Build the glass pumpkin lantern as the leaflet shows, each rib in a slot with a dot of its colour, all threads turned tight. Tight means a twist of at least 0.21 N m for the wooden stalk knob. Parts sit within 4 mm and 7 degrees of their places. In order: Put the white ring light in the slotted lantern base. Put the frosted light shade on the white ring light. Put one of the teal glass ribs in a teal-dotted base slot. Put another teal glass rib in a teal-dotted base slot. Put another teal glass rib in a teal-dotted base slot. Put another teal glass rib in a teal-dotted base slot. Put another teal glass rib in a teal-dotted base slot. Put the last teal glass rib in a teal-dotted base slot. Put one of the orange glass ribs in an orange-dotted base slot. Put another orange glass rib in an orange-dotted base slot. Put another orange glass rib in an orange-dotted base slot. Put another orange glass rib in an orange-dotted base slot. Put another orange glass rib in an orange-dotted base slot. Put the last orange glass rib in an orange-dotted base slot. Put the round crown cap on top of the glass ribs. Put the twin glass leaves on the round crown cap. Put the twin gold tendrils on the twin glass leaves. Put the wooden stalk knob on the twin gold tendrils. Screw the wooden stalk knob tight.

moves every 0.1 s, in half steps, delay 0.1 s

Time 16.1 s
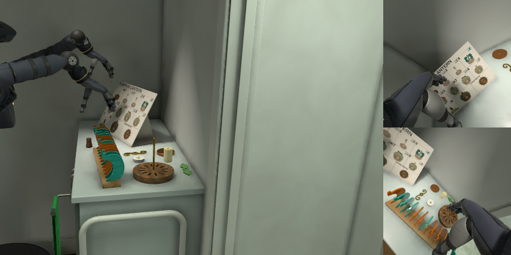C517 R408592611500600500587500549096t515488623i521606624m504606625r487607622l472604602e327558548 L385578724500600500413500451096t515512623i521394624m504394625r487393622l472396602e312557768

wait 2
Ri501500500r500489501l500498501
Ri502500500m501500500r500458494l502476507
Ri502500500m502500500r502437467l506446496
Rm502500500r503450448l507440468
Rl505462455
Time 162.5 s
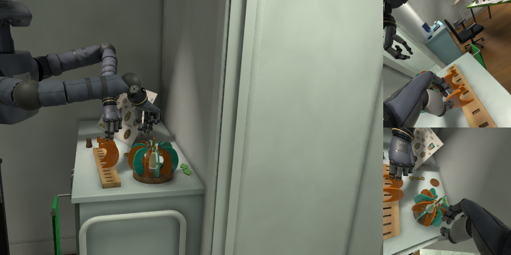C517 R460602576500600500545500589012t515533624i524561626m506560625r490541566l479539560e378562525 L416628628501600495467505594012t515467624i524440625m506440626r490460566l479461560e394547724

hold
hold
Lt500497500i500504500m500505500
Lt500496500i500505500
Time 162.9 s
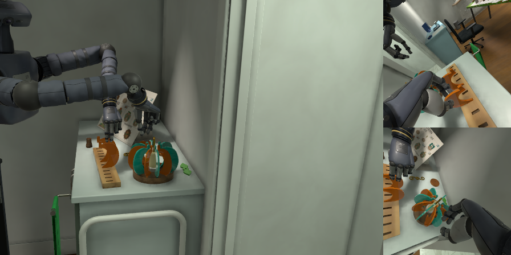C517 R459602576500600500545500589012t515533624i524561626m506560625r490541566l479539560e378562525 L416628627502600495467505594011t515466624i524440625m506441626r490460566l479461560e394547724

L500500500t500496500i500505500m500506499
Lt500496500i500505500m500506499
Lt500501500i500505500m500501500
Lt500498499i500501499m500501499
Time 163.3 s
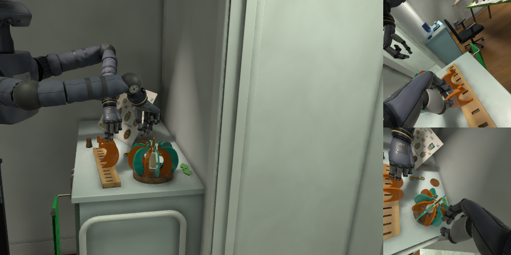C517 R459602576500600500545500589012t515533624i524561626m506560625r490541566l479539560e378562525 L416628627502600495467505594004t515464625i524446626m506446626r490460566l479461560e394547724

L500498500t501492497i499502498m500502498r500500499l500500498
L500490500t501487496i499502498m500505497r500500497l500500497
L500480500500502500500i499504498l501500497
L500472500r500500497l501500497
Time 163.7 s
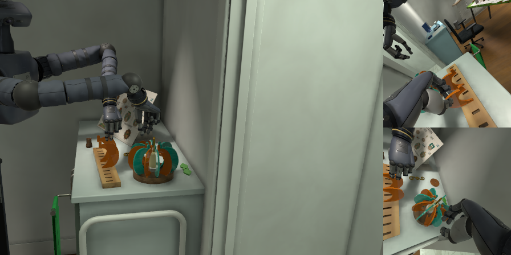C517 R460602576500600500545500589012t515533624i524561626m506560625r490541566l479539560e378562525 L416626627501600495468505595002t515462624i524445625m507446625r490460563l479461557e393546724

L500464500500500500500i499505498r500500497
L500446500l500500498
L502426500500498500500r500500497l500500498
L512406499500492500500e478456507
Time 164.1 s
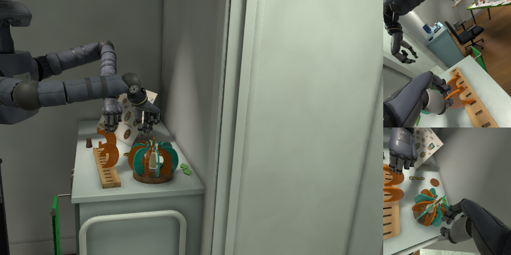C517 R460602576500600500545500589012t515533624i524561626m506560625r490541566l479539560e378562525 L416614627502600495467505594002t515462624i524445625m507446625r491460560l479461555e390541726

L526396499500486500500r500499497l500499498e478450501
L550400496500474500500e486454491
L570414495500464500500e493456476
L588432494500454500500r499499499l500499499e498454462
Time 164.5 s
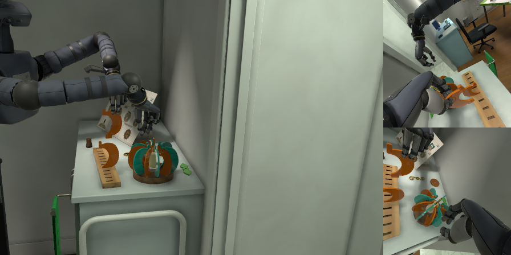C517 R459602576500600500545500589012t515533624i524561626m506560625r490541566l479539560e378562525 L426593627503600495450506586002t515462624i524445625m507446625r491459558l479460553e387530724

L600448493500446500500e503456448
L606458495502444500500e509462437
L608462495502442498500r500499499l500499499e515470429
L610474493500442498500e518478421
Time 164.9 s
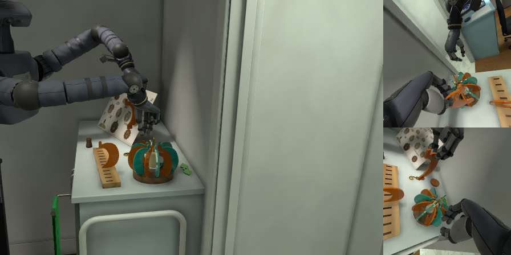C517 R460602576500600500545500589012t515533624i524561626m506560625r490541566l479539560e378562525 L449583626504600497419505558002t515462624i524445625m507446625r490458557l478459552e389522711

L606488493500444498500e522490415
L588514496502452498500e522506425
L566538497502466498500e523518441
L538546498500480498500e521526471
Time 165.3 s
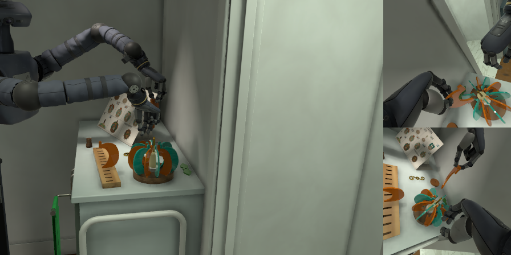C517 R460602576500600500545500589012t515533624i524561626m506560625r490541566l479539560e378562525 L469585624504600499404505527002t515462624i524445625m507446625r490458556l478458551e394523695

L514542501e518530495
L502526504500498498500e510520504
Le504508502
hold
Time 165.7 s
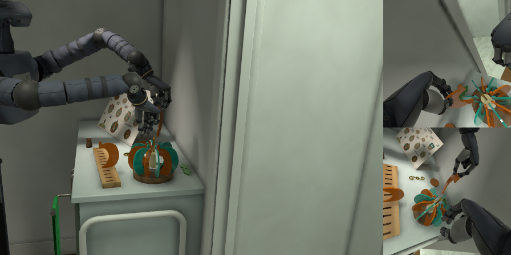C517 R460602576500600500545500589012t515533624i524561626m506560625r490541566l479539560e378562525 L471591625505600498403506523002t515462624i524445625m507446625r490458556l478458551e396527694

hold
hold
L500500500
L500510502
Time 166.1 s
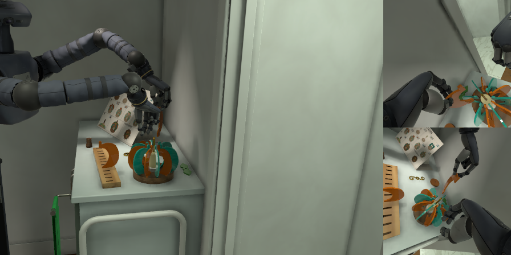C517 R460602576500600500545500589012t515533624i524561626m506560625r490541566l479539560e378562525 L471591624505600499403506523002t515462624i524445625m507446625r490458556l478458551e396528694

L500528502500504500500
L502552500502506502500
L502578500502504502500
L502592500500504500500e522552503
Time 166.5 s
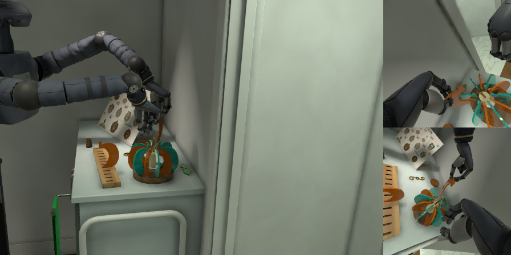C517 R459602576500600500545500589012t515533624i524561626m506560625r490541566l479539560e378562525 L471602625505600500403505526002t515462624i524445625m507446625r490458556l478458551e399533694

L500596500e520556503
L498580502
L498556502
L498532500
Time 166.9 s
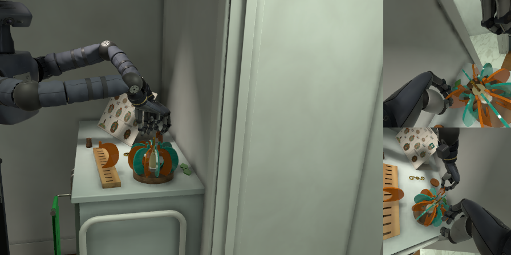C517 R460602576500600500545500589012t515533624i524561626m506560625r490541566l479539560e378562525 L471620625505600499404505527002t515462624i524445625m507446625r490458556l478458551e403543694

hold
hold
L500498500
hold
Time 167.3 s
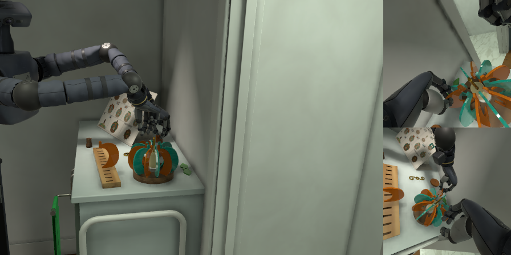C517 R460602576500600500545500589012t515533624i524561626m506560625r490541566l479539560e378562525 L471621625505600499404505527002t515462624i524445625m507446625r490458556l478458551e403544694

L500502500
L500508498
L498514498e504518504
L498518500e506526508
L500520502
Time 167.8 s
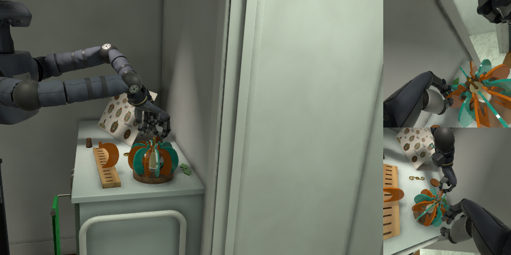C517 R459602576500600500545500589012t515533624i524561626m506560625r490541566l479539560e378562525 L471624624505600499404505527002t515462624i524445625m507446625r490458556l478458551e404547695

L502518502
L500514502
L498506500
hold
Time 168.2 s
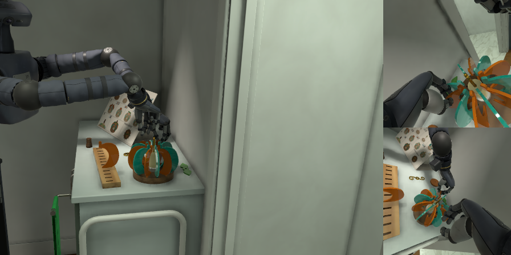C517 R460602576500600500545500589012t515533624i524561626m506560625r490541566l479539560e378562525 L471627625505600499404505527002t515462624i524445625m507446625r490458556l478458551e404550695

hold
L500500502
Lt500495499i500502500m499503499
L500500500500498500500t499500500i500501500m500501500
Lt500501500i500499500m500498500
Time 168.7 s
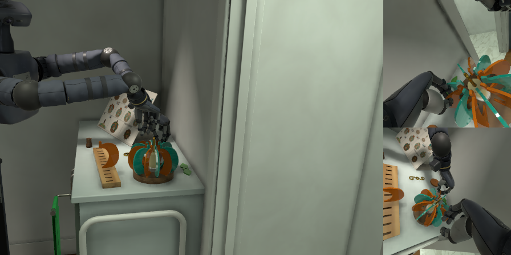C517 R459602576500600500545500589012t515533624i524561626m506560625r490541566l479539560e378562525 L471627625505600499404505526003t515463624i524445625m506445625r490458556l478458551e404550694

L500498500t500503500i500497500m500497500
L500494500i500497500
L498488500500502500500m500498500
L498476502i500498500m500497500r500502503l500500502
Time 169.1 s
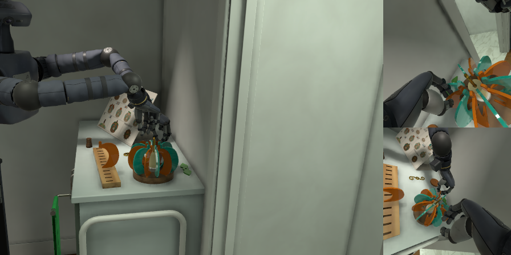C517 R460602576500600500545500589012t515533624i524561626m506560625r490541566l479539560e378562525 L471626625505600499404505527009t515466624i524442625m506442625r490458556l478458551e404549695

L496458502i500498500r500502506l500501503
L486456497500504500500r500500505l501503504
L472466491502514500500r500500503l501502505
L447478487504530500500t500501500r500500502l500500503e489474523
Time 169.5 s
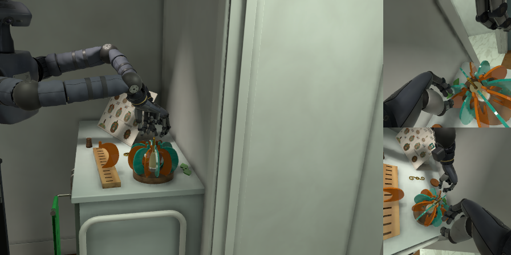C517 R459602576500600500545500589012t515533624i524561626m506560625r490541566l479539560e378562525 L468618624505600500405505532011t515466624i524440625m506440625r490459562l479461556e403544698

L417486478506546498500r500500502l500500503e485472531
L394488471506556496500r500500502e484476535
L384488470506562496500r500500502e484478533
L382490468508564494500r500500502l500500501e485478527
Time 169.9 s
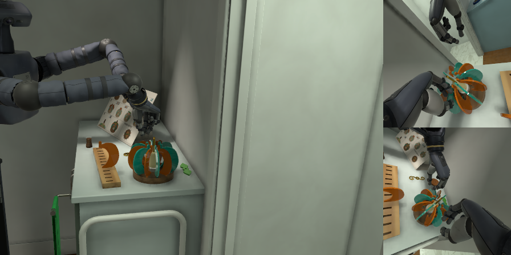C517 R459602576500600500545500589012t515533624i524561626m506560625r490541566l479539560e378562525 L447615618508600502426505567012t515467624i524440625m506440625r490459564l478461559e399539705

R500500500 L382494468506564494500e489482517
L394502471504558494500
L415514476504548496500
L443526485502532498500
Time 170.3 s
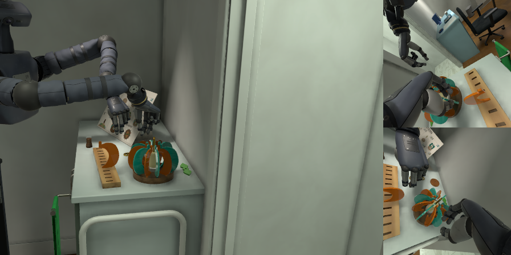C517 R459602576500600500545500589012t515533624i524561626m506560625r490541566l479539560e378562525 L424615612515599501461505592012t515467624i524440625m506440625r490459566l478461559e398536707

L474536493500514500500
L494530498
L500514500
hold
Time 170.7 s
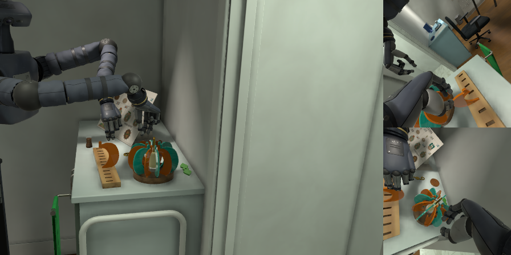C517 R460602576500600500545500589012t515533624i524561626m506560625r490541566l479539560e378562525 L421621611515599500467505594012t515467624i524440625m506440625r490459566l478461559e399540707

hold
hold
hold
L502514500
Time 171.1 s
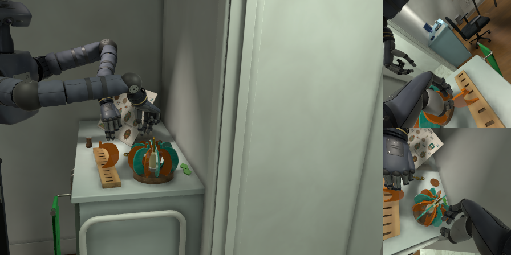C517 R459602576500600500545500589012t515533624i524561626m506560625r490541566l479539560e378562525 L421621611515599500467505594012t515467624i524440625m506440625r490459566l478461559e399540707

L502530500
L500536500
L500530500e506518498
L498518500
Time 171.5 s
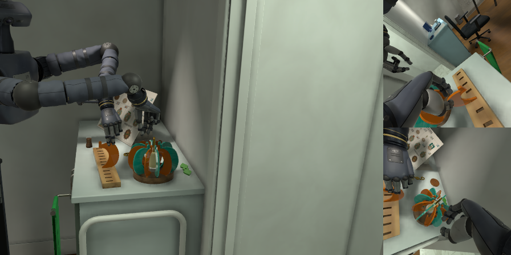C517 R460602576500600500545500589012t515533624i524561626m506560625r490541566l479539560e378562525 L421628611515599500467505594012t515467624i524440625m506440625r490459566l478461559e401545706

hold
hold
hold
Lt500496500i500504500m500504500
L500500500500502500500i500505500m500505500
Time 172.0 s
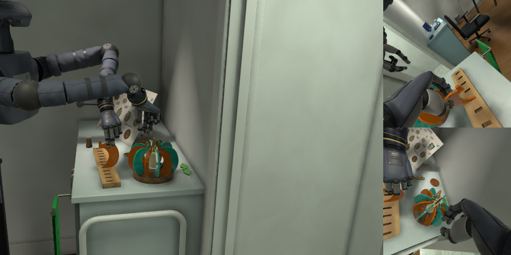C517 R459602576500600500545500589012t515533624i524561626m506560625r490541566l479539560e378562525 L421628611515599500467505594012t515467624i524440625m506440625r490459566l478461559e401546706

Lt500496500i500505500m500505500
Lt500496500i500505500m500506500
Lt500500499m500503500
Lt500495498i499502499m500502498
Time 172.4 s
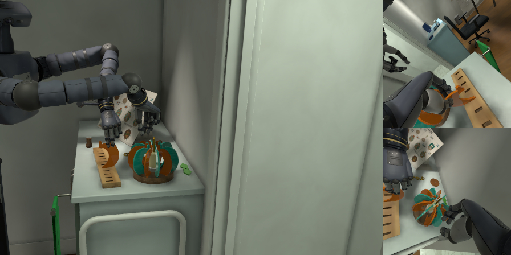C517 R460602576500600500545500589012t515533624i524561626m506560625r490541566l479539560e378562525 L421628611515599500468505594003t515464625i524446626m507446626r490459566l478461559e401546706

L500498500t501490496i498503498m499503497r500500497l501500498
L500490500t501487496m499504497
L500478500i499504498r500500497l501499497
L500470500i499505498r500500497
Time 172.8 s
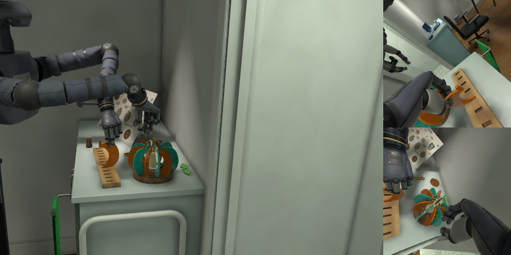C517 R460602576500600500545500589012t515533624i524561626m506560625r490541566l479539560e378562525 L421627611515599500468505594002t515462624i523445625m506446625r490459563l479461557e400544706

L500464500t501490497l501500498
L500444500r500500497l500500498
L502422500e476440505
L514402501r500499497l500500498
